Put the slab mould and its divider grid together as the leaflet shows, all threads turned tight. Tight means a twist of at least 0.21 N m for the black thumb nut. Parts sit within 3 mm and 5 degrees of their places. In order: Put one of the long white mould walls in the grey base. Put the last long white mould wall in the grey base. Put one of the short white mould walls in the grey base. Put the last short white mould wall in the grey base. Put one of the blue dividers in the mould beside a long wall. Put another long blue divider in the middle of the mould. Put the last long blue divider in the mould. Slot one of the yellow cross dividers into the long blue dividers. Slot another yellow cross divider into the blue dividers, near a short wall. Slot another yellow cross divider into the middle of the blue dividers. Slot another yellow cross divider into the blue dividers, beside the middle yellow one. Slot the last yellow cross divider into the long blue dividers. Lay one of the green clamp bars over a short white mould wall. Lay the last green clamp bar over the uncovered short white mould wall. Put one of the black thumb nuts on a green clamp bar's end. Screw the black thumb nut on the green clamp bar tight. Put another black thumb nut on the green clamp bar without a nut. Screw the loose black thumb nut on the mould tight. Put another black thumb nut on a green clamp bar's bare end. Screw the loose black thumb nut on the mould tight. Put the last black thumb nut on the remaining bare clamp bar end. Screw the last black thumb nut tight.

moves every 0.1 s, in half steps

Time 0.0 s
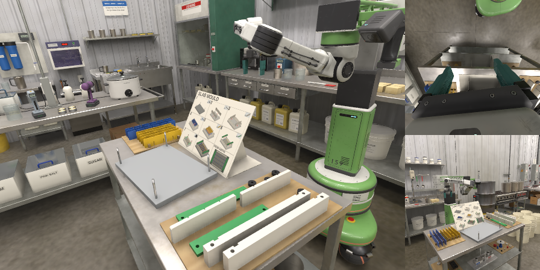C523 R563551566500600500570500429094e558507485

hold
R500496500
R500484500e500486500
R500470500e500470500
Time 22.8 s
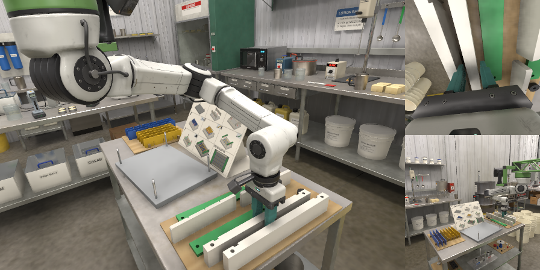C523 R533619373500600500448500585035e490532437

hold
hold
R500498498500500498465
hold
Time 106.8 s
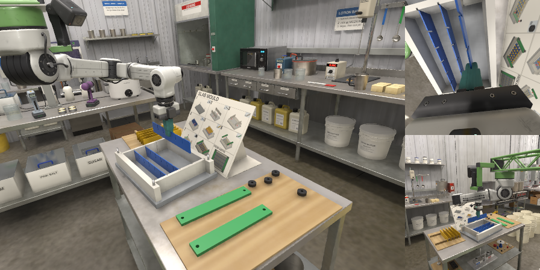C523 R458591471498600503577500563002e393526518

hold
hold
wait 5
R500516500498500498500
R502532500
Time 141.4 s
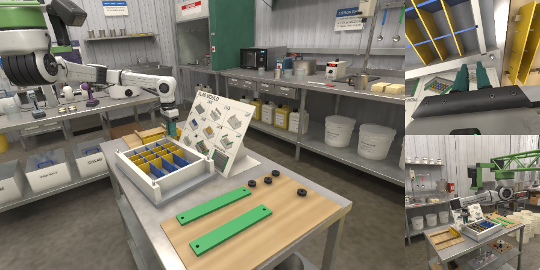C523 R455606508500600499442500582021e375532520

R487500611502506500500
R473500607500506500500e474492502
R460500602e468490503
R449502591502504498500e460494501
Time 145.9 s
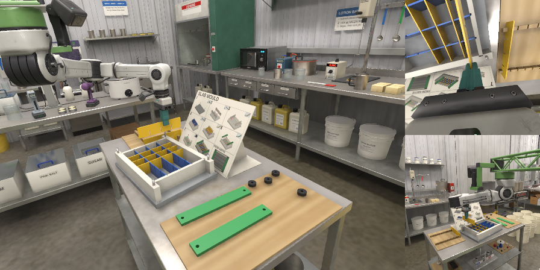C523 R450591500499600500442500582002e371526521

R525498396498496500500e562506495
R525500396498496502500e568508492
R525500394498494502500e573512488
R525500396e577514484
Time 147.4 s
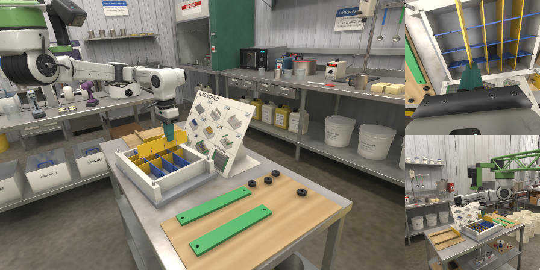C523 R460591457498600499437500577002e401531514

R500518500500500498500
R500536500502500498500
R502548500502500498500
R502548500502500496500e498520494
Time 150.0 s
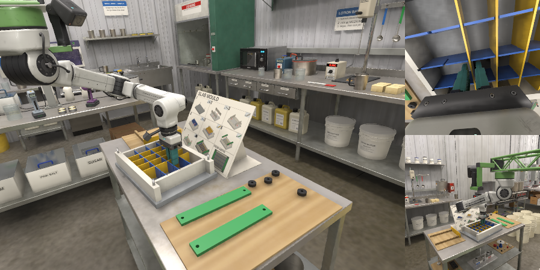C523 R461617457501600500437500577018e399544511

R500462504500500500503
R502452526500502500500
R504454554
R506468578500504502500
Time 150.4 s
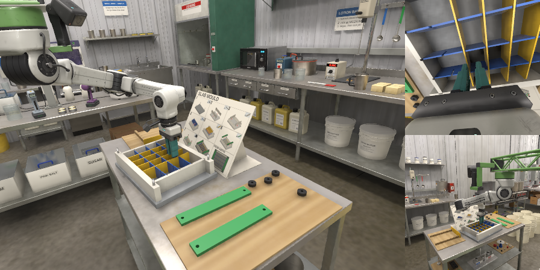C523 R461608462501600500437500578019e397539514

R506486594e458472522
R500496600500504500500e451478520
R494498603500506500500e453482516
R490500601e453484514
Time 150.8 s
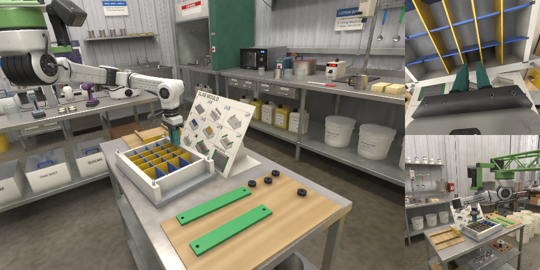C523 R461606483500600500440500580021e387534518

R486500601500504500500
R482500600500504500500
R478498598500504500500
R472498597500504500500e456490506
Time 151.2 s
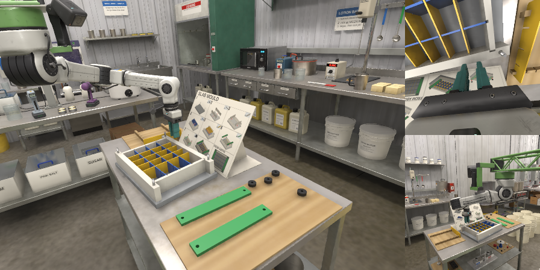C523 R458606504500600499443500582021e378532519

R468500597502506500500e458486505
R462500593502506500500e456490504
R459500590500504500500e462492503
R459502584500504500500
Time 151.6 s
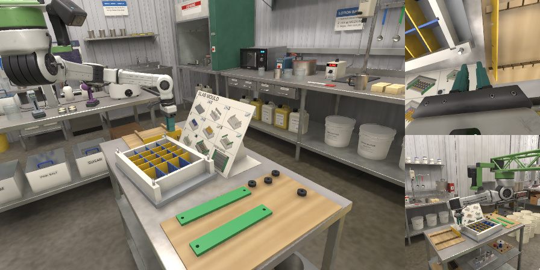C523 R450606524500600500446500584021e369530520

R462506571
R472508548500502500500
R482508530
R491506513
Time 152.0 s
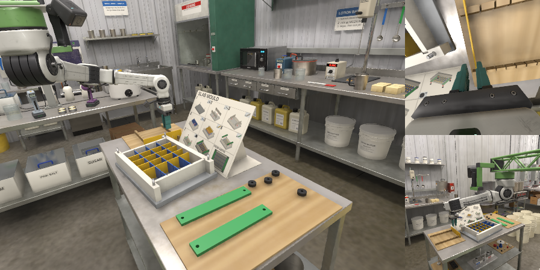C523 R444608536500600499447500585021e365531520

hold
hold
hold
R500498500
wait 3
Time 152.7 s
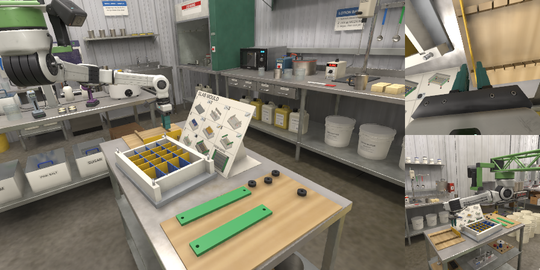C523 R443608536500600500447500585021e365531520

R500514500
R500530500
R500544500e508520495
R500548500e510520495
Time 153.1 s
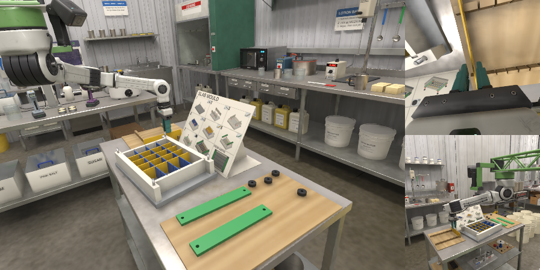C523 R443615536500600499447500585021e365534519

R498540500
R500526500
R500512500
hold
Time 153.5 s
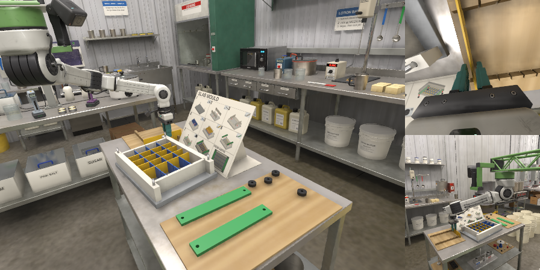C523 R443620537500600500447500585021e367537518

R500500500
R500500500500502500479
hold
hold
hold
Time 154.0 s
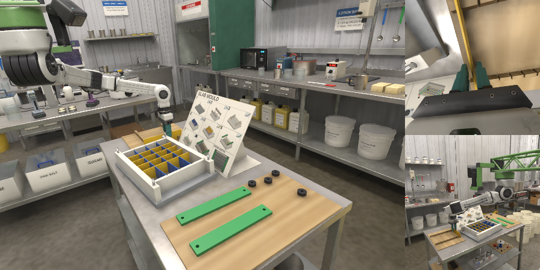C523 R443620537500600500448500585020e367537518

hold
hold
hold
hold
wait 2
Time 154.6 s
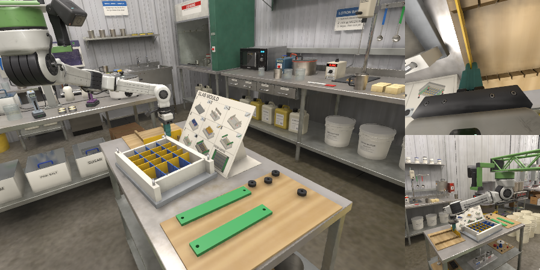C523 R443620537500600500448500585002e367537518

R500478500
R500454498
R500424498
R499408492e485448511
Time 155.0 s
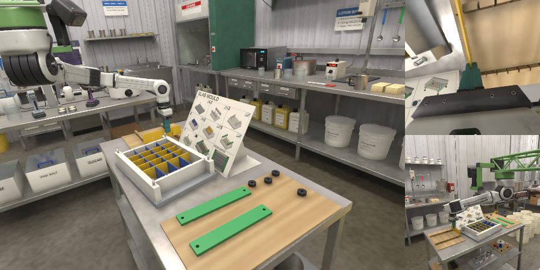C523 R443614536500600500448500585002e365533520

R499408466500498500500e481446510
R501422434500496500500e489456507
R507442409e498474504
R510460399498496502500e508494501
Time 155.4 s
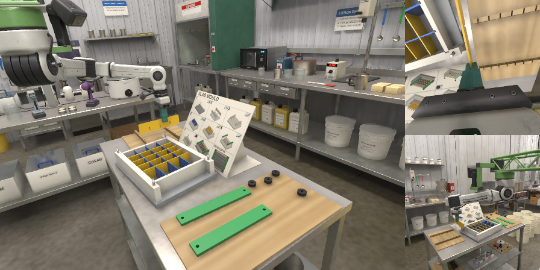C523 R444595524500600500446500584002e362523521

R517476392498496502500
R523486392498496500500
R529494391498496500500
R533498393498494502500
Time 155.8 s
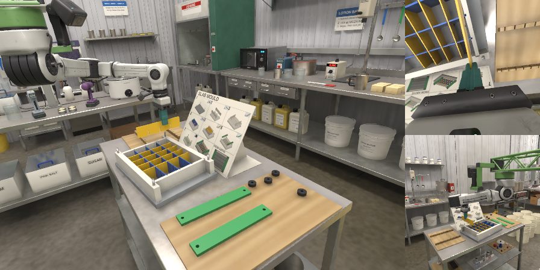C523 R448591502500600500444500583002e369525521

R535500395e572506496
R537500395500496500500e580506491
R539498394498496500500e581512487
R541498394498494500500e589514481
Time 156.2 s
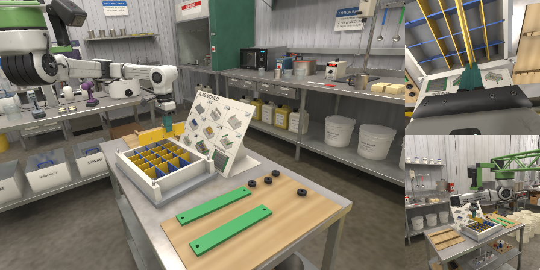C523 R456591479499600499441500581002e385527520

R540500396e590510476
R538500397500496500500e590514470
R534498403498496500500e584514467
R531498411498496500500e577508465
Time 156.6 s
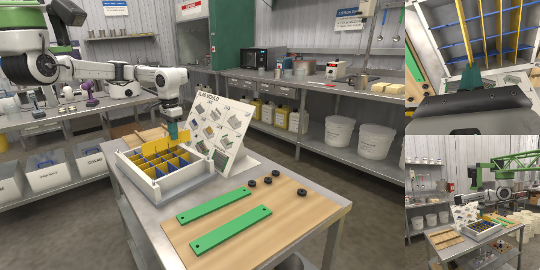C523 R464591458498600499438500579002e404530514

R522500432
R512500457500498500500
R504498482
R501498494
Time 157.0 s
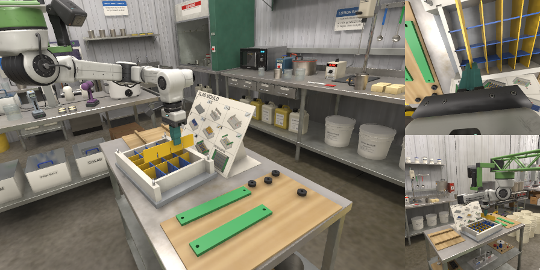C523 R468591448498600499437500577002e413531509

hold
hold
hold
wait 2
R500518500
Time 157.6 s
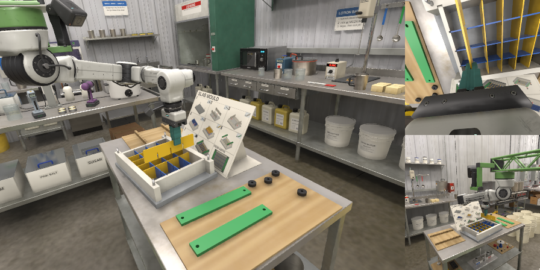C523 R468591447498600498437500578002e413531509

R502538500502500498500
R502548500
R500546500502500498500
R500536500
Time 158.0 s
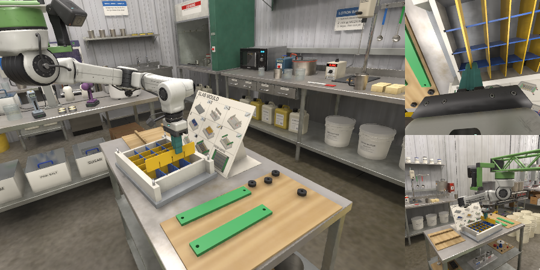C523 R468601447499600500437500578002e412536508

R500526500
R500528502e498508498
R500538500
R500548498
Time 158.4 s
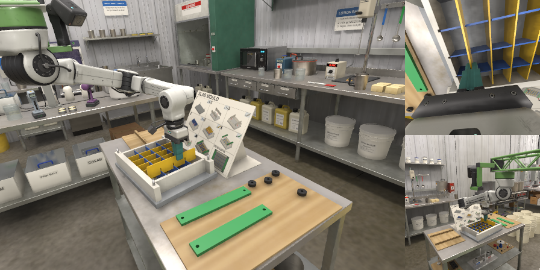C523 R468609448499600500437500578002e412539507

R498552498
R500542500
R500528500
R500512500
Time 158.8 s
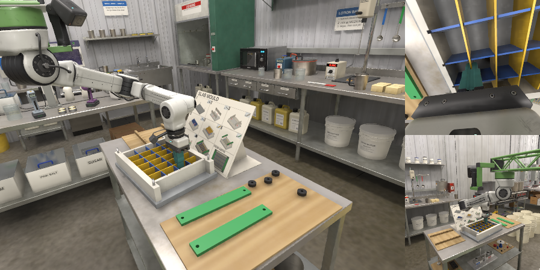C523 R468616448499600500437500578002e411544506

hold
hold
R500502500500500500516
hold
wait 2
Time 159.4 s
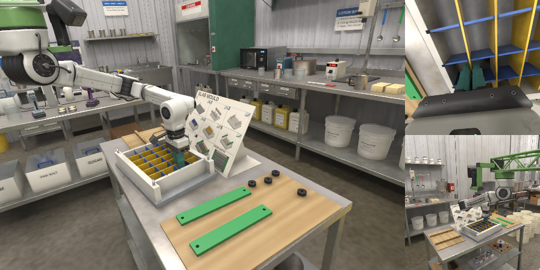C523 R468617448499600500437500578013e411544505

hold
hold
R500498500
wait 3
R500480500
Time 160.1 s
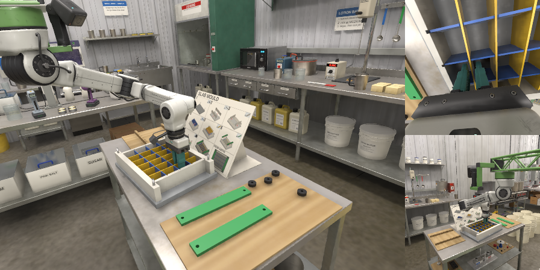C523 R468616448499600500437500578018e411544505

R502458496500500500540e510474505
R514448475500502500540e530470496
R530450449500502500540e552478478
R544468428500504500540e573490456
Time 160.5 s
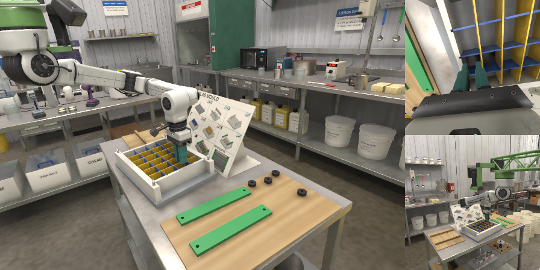C523 R473606440500600500438500578022e417539504

R553486415500504500540e581498441
R557496409500504500535e582502429
R556498407500504498500e578502423
R556498407500506498500e572504420
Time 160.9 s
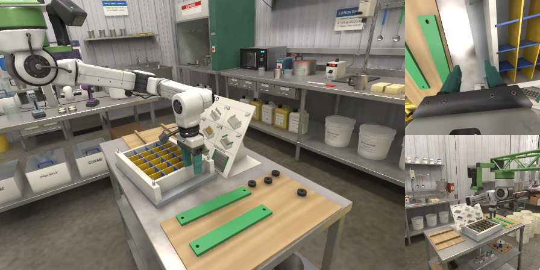C523 R485605421500600500440500580057e434539490

R556500407e567500416
R556500407500504500500e563496412
R556500407500506498500e559492409
R557502409500506498500
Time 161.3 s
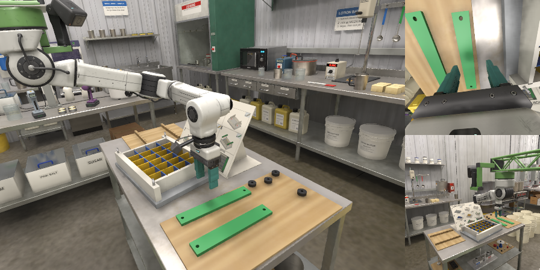C523 R497606402499600500444500583061e448539471

R557504409500504498500
R557514409500504498500
R553526413500504498500
R546540426500504498500e520508400
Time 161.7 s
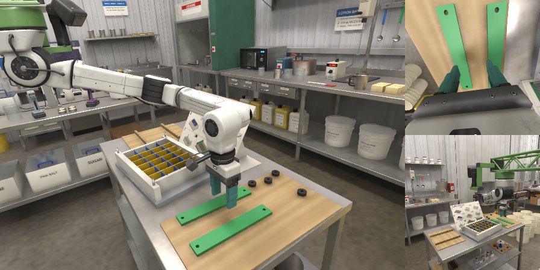C523 R508610383499600500446499584061e456539449

R539548439500504498500e511508411
R525544462
R511534483
R506518498
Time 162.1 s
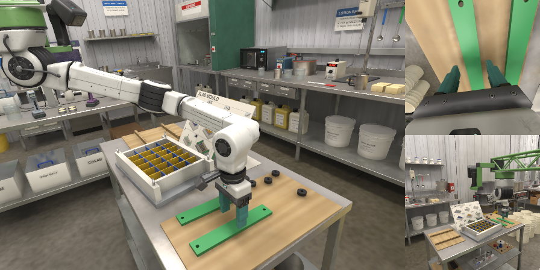C523 R513618376500600500447500585061e457541435

hold
hold
hold
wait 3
R498510500
